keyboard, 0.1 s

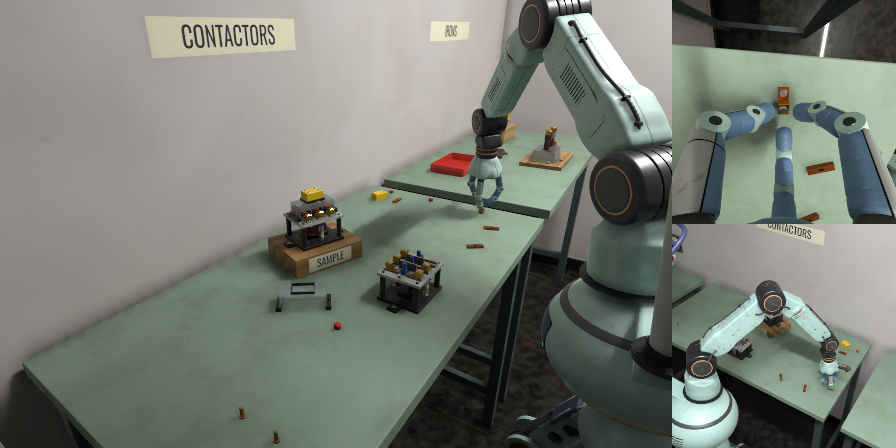R 433 470 1203, 7 99 12, 47 8 -88, 21, tips 0 -19 146, 16 10 146, -16 9 147. Base. Camera 512, -1 41 91, 100 3 0

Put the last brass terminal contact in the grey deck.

> f5 x1
